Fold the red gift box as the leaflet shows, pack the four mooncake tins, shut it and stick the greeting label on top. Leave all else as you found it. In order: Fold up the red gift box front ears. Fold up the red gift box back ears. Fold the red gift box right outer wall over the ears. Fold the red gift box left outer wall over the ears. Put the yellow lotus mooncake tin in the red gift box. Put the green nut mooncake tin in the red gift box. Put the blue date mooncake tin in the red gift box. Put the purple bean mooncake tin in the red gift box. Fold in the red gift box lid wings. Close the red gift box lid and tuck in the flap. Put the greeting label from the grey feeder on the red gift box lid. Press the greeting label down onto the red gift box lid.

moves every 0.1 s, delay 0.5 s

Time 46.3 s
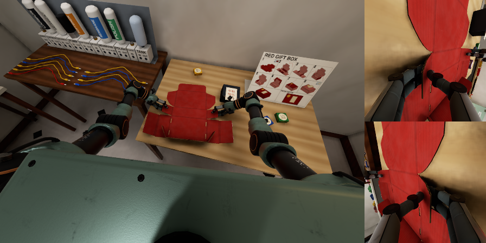C561 R556677361431572509572570497001t500490645i512509647m488507647e578607283 L471675371569572491570430486001t500511647i512493648m488494648e434606301

R501495491525481499500i500485493 L497495491525520495500i500518492m500506497
R501496491526480498500i500484493m500494497 L498496491525520495500t500484492i500517492m500504498
R500497491527480498500 L498497491527520496500
R500498491526480497500 L498497492527520497500
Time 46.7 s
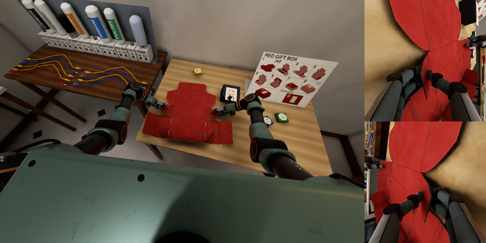C561 R556674359428569513569567527000t500490645i512510647m488504646e579611277 L470674369573568495560433457000t500510645i512492647m488497645e431610296

R500499491527480496500 L498498492527520497500
R500499492528480496500i500481492 L499499493528520497500i500522490
R500500493527481496500 L499500493528519497500i500524489m500504498
R500500493527482496500 L498499493528518498500
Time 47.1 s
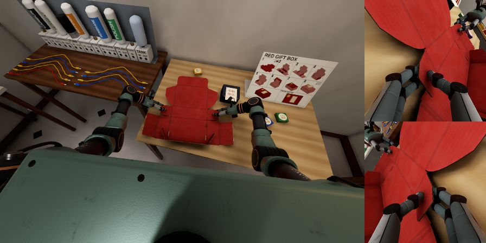C561 R556672355425564518557548567000t500490645i512512647m488502645e580615270 L469672366577564498538452421000t500511645i512489648m488499645e428613290

R500500492528482495500t500514493i500480491 L498500492528517498500
R500500492528483494500 L498500492528517499500
R500499493528484493500 L499499493529516500500
R500499494529485492500 L499499494530516501500t500485493i500521490
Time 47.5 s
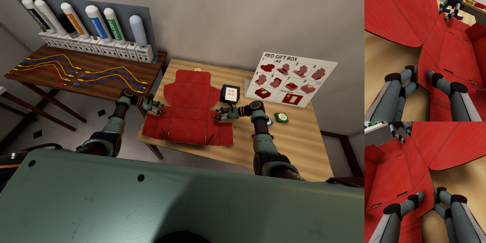C561 R556672352422560521533510594000t500491645i512513647m488503646e582617265 L468672363580559501509490401000t500510645i512488648m488498645e425616285

R501500494529485491500 L498500494530516502500
R501501494528485490500 L498502494530515503500
R501503494527485490500 L498503493529515504500
R500504493526485489500 L498504493528515505500
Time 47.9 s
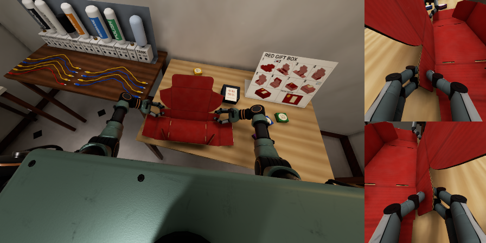C561 R556672349421556524508470595000t500491645i512511647m488504646e582619260 L468672360583556504485530406000t500510645i512490647m488497646e423618280

R500505493527485488500 L498505493529515505500t500487494i500521491m500506497
R500505493525486488500 L498506493527514505500
R501505495517491492500t500511495i500480493m500491496 L498506496518509504500
R501505499506497496500 L498506499507503503500
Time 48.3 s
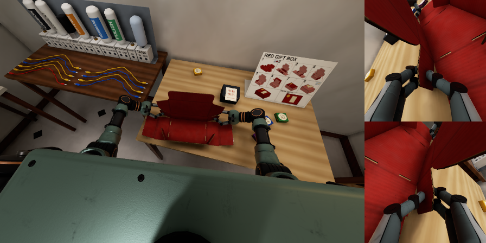C561 R555671348421554530483435574000t500492645i512512647m488504646e583621255 L468671359584554510466566433000t500509645i512489648m488496646e422620276

R501503504493506500500i500477491 L499504503493494502500t500490495i500527488
R501497506483513504500t500513494i500482492 L501498505482487500500
R501497504477517508500 L500497504475483498500
R501497503476517510500 L500498504474483496500t500487493i500521489m500506498
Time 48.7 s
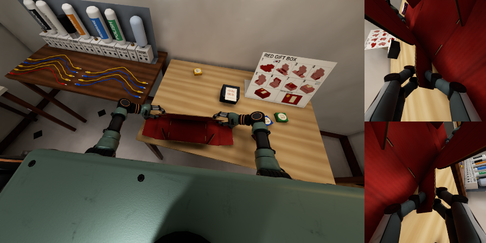C561 R554671346423554534461418541000t500493644i512514647m488504646e583623251 L468671356584553514452583470000t500507644i512486649m488496646e420621272

R502498504475516511500 L499499505474484495500
R502499505475515512500t500514493i500487493m500490495 L499499505473485495500
R502499504476516511500 L499500503473484496500
R501500502476517510500 L500499502474483496500
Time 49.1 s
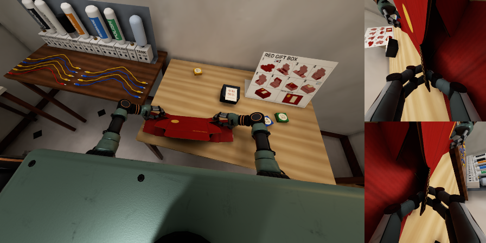C561 R555672346425556535466422552000t500491645i512509647m488504646e582623249 L468672356581556515454578458000t500509645i512491648m488496646e420621269

R501500500476518509500 L500500500475482496500
R500500499476519509500 L500500500475481497500
R499499496477521507500 L501499496477479499500t500487494i500518491m500508497
R497499492479523505500 L502499491479477500500
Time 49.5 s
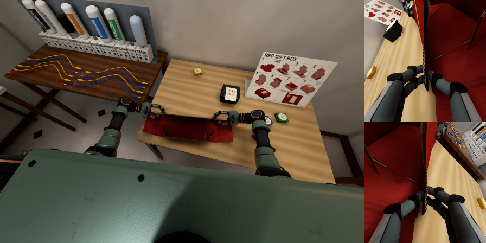C561 R555672348424556532497448585000t500491645i512508646m488504646e582621254 L468672359582556512476552418000t500509645i512493647m488496646e422620275

R493499487482525502500 L504498485482475502500
R490499484484527501500i500489495m500487494 L506498482484473503500
R487499484487529500500 L509498481487471503500i500515492m500510496
R486498486489530499500 L512498483490471503500
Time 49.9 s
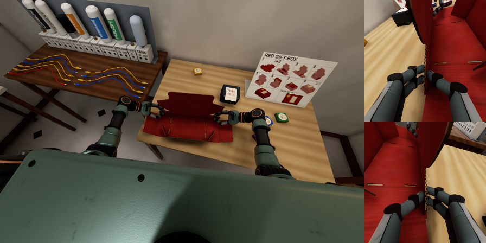C561 R556672349424557532523478595000t500491645i512507646m488505646e582621254 L468672360581557513500522402000t500509644i512494647m488495646e422620275

R484498488489531501500i500490496 L514498486490470501500
R483499491489530504500 L515499488489470499500
R482500493489529507500 L516500489487471496500
R481500495488528510500 L518500491486471493500
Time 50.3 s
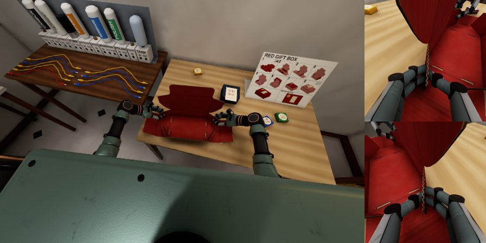C561 R553672345435564541557505582000t500491645i512506645m488506647e579625242 L469671355573564525536495407000t500510645i512495646m488494647e421623262

R481500497488527512500i500491497 L518500494486473491500t500485493i500513493m500510495
R482501499489525513500 L517501496486475490500
R486502500492517510500 L513501497490483492500
Rt500516492i500492498m500485493 L506502498i500512495
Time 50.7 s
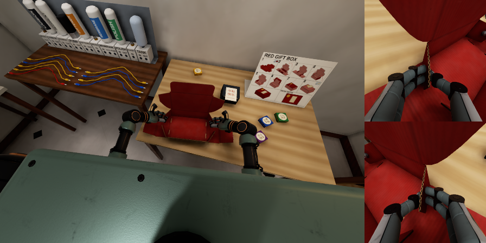C561 R548671341455571555586517548000t500491645i512506645m488506647e565627230 L473671350556571542572484432000t500510645i512496646m488494647e430627247

R500502498498492498500 L498502499500508503500
R506502497500482493500 L493502500502517508500
R505502498500485494500 L494502500501515506500
R501501499 L498501500500507502500
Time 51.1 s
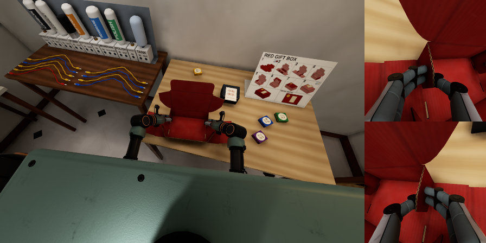C561 R541670340468574560593537503000t500490646i512506645m488507647e547626227 L480670348546574550589462474000t500511646i512496645m488494647e445627240

hold
hold
R498502499t500512494i500494498m500489495 Lt500483492i500511496
R498503499t500504498i500498499m500496498
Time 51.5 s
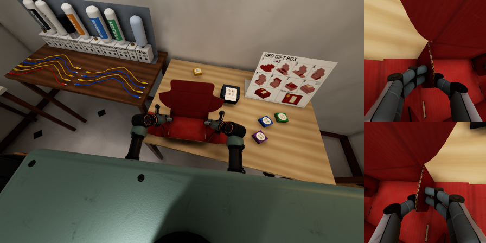C561 R542671340467576556594532513000t500490646i512506645m488506647e551627229 L479671347546576546588468465000t500511646i512496645m488494647e442627242

R499506500497499501500t500499500i500501500m500501500
R499509500495499501500t500498500i500502500m500502500
R499512501493499500500t500498500i500504501m500504501
R499512502492500500500t500497499i500504500m500505500
R500511503492500501500i500506501m500507500
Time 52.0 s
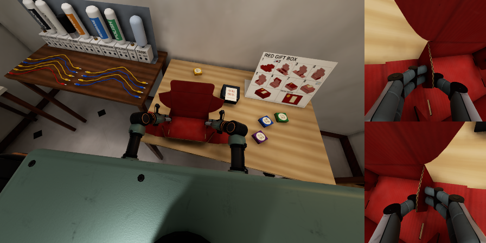C561 R543671340466576555594531515000t500490646i512506645m488506647e551627229 L478670348547576545587469462000t500511646i512496645m488494647e441627243

R500510502493500501500i500506501
R500506500495500500500i500506501m500504499
R500504499i500501501m500506502
Rm500507502 Lt500483491i500510496m500511495
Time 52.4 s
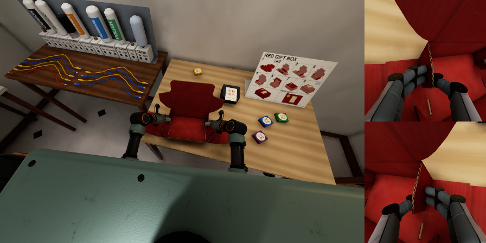C561 R542675340465580549594533513005t500487646i512509645m488509647e552627233 L478670347547576545587469462000t500511646i512496645m488494647e441627243

Rm500508503
Rt500503500i500496499
R499503498t500504501i500494500m500506503
R499504498
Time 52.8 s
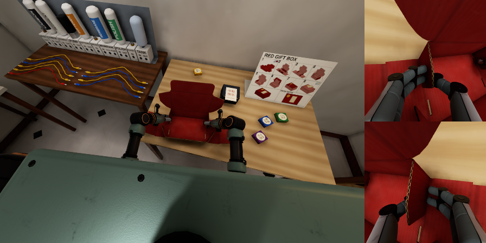C561 R543678341465584542593534510011t500485645i512515646m488510644e553627237 L478670348547576545587469462000t500511646i512496645m488494647e441627243

Rt500505500i500495500
Rt500506500i500500499m500506503
Rt500506500
Rt500505498i500494498m500502502
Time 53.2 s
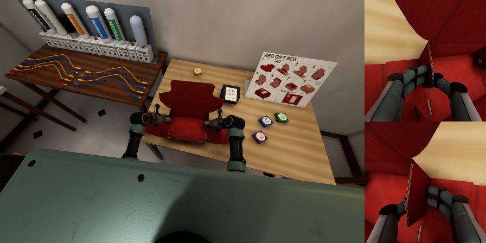C561 R543678341465584542594534509008t500486645i512513647m488510644e553627238 L478670348547576545587469462000t500511646i512496645m488494647e441627243

Rt500509494i500488496m500497500 Li500509497
Rt500513491i500485494m500493498
Rt500513492
Rt500514493i500487495 Lt500486492i500508497m500510495
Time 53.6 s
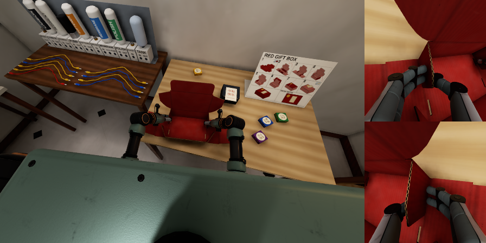C561 R543678341465584542594534509001t500492646i512511647m488510644e553627238 L478670348547576545587469462000t500511646i512496645m488494647e441627243

R498503497500500501500 L499502500501505501500t500494497i500503499m500504498
L496501501503510501500t500501500i500499500m500499500
L495501503504512501500t500501500i500498500m500498500
L494500504505513502500t500502500i500497500m500496500
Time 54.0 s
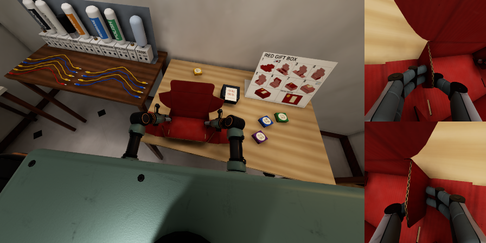C561 R543678341466584542594534509000t500492645i512508646m488508643e553627238 L478670348547576545587469462000t500511645i512496646m488494647e441627243

L493500504505513502500t500503500i500496500m500495500
L493499504505513502500t500510500i500487501m500488500
L493499504506514502500t500517499i500476500m500481500
L493498504506514502500t500523499i500472500m500476500
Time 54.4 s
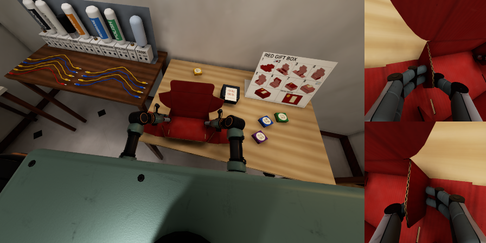C561 R543678341466584542594534509000t500492645i512508646m488508643e553627238 L477671348550575542583472452002t500513646i512494645m488493647e437627245

L492494502504512501500t500525500i500473500m500473500
L491487500502508500500t500526500i500474501m500473500
L490481498501505499500t500524500i500475501m500474500
L490479496501503498500t500515500i500483500
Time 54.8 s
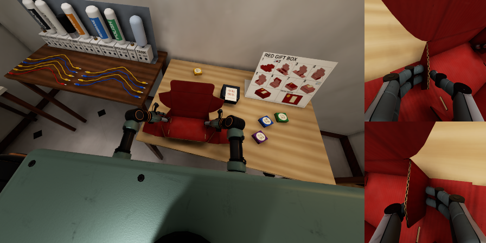C561 R543678341465584542594534509000t500492645i512508646m488508643e553627237 L475671350555574538574477437017t500520646i512486646m488485647e432627248

L490478495500503498500
L490478495500503498500
L490488497503510496500
L490502499506520494500
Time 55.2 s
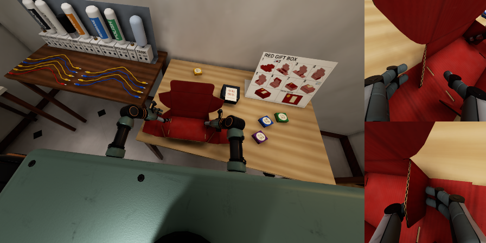C561 R543678341465584542594534509000t500492645i512508646m488508643e553627237 L471666350560573533563482425088t500554646i512448647m488449647e424625252

L490509501508525492500
L489510501508526492500
L489509500508526492500
L490509500508526492500
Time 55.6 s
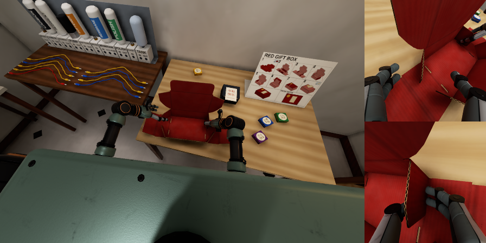C561 R543678341465584542594534509000t500492645i512508646m488508643e553627237 L466658348566570529556481419104t500561646i512440647m488440647e414622253

L491509500508526492500
L492509500508525493500
L496512500507521494500
L502515498505514496500
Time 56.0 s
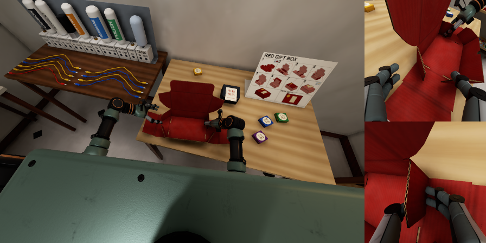C561 R543678341465584542594534509000t500492645i512508646m488508643e553627237 L462662348580559509520486403104t500561646i512440647m488440647e412620264

L513513495503507498500
L521508493501502499500
L522505489500497499500
L520503484500493500500
